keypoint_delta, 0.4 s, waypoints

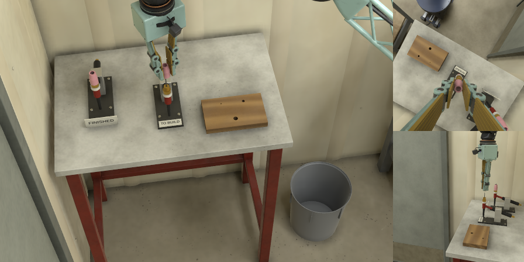R -130 1357 1269, 1 100 0, -87 1 -49, 23. Camera 1593, -2 79 61, 100 3 0

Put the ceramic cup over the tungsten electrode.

R500504499494500500503499503
